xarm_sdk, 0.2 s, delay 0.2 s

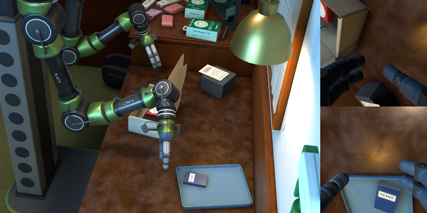R 506 -335 796, 5 -31 -95, -15 94 -32, 66, tips 0 -42 145, 12 42 147, -12 42 147. L 391 236 813, 46 -45 -76, -12 82 -56, 24, tips 0 21 146, 12 -20 147, -12 -20 146. Base. Camera 606 -1533 1955, -8 79 -61, 99 14 4
right.set_servo_cartesian([505.7, -335.0, 796.1, -161.6, 0.3, -171.1])
right.set_gripper_position(448)
right.move_thumb(0.0, -41.9, 145.0)
right.move_index(11.5, 41.8, 146.6)
right.move_middle(-11.5, 41.6, 146.9)
left.set_servo_cartesian([391.5, 236.1, 812.7, -143.7, 18.8, -158.1])
left.set_gripper_position(164)
left.move_thumb(0.0, 21.4, 145.8)
left.move_index(11.5, -19.6, 146.9)
left.move_middle(-11.5, -20.3, 146.5)
base.move(0.0, 0.0, 0.0)

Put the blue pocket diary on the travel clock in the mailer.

right.set_servo_cartesian([612.0, -328.8, 778.2, -177.2, 5.3, -181.5])
right.move_thumb(0.0, -42.1, 145.0)
right.move_index(11.5, 42.5, 146.6)
right.move_middle(-11.5, 41.5, 146.9)
left.set_servo_cartesian([391.3, 236.1, 812.7, -143.8, 18.8, -158.1])
left.set_gripper_position(165)
left.move_thumb(0.0, 21.9, 145.6)
left.move_index(11.5, -20.5, 147.1)
left.move_middle(-11.5, -20.0, 146.4)
base.move(0.0, -0.1, 0.0)
